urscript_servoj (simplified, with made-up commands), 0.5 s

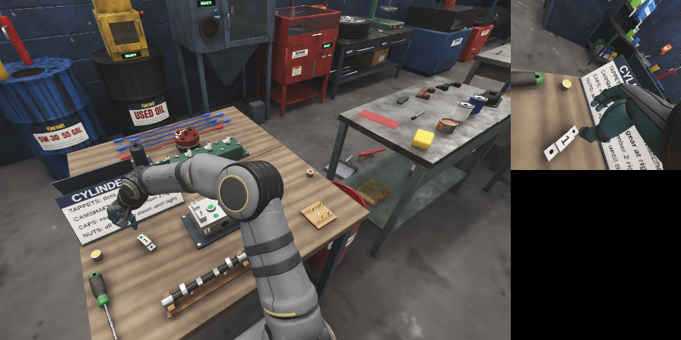R joints 17 43 44 87 -27 27 -7, 582 184 110, -1 0 -100, 80 60 -1, 41, tips 13 13 104, 20 66 105, 5 66 105. Torso joints 535. Base. Camera 11 113 696, 64 -41 -65, -54 -84 0
servoj([0.2997, 0.7495, 0.7641, 1.5102, -0.4643, 0.4715, -0.1308])
rq_move(126)
set_thumb([0.013, 0.013, 0.104])
set_index([0.020, 0.066, 0.105])
set_middle([0.005, 0.066, 0.105])
set_torso([0.535])
set_base([0.000, 0.000, 0.0000])

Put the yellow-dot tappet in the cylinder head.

servoj([-0.0315, 1.0266, 0.6939, 1.1264, -0.5350, 0.5487, -0.1494])
set_thumb([0.012, 0.013, 0.104])
set_base([0.000, 0.000, -0.0001])
